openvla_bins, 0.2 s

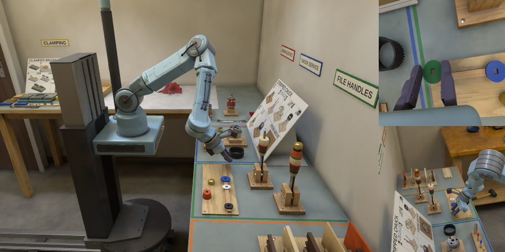R 157 130 1024, 65 71 28, -4 40 -92, 30. Base. Camera 592, -2 -91 -41

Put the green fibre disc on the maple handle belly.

139 107 114 127 171 134 87 128 128 128
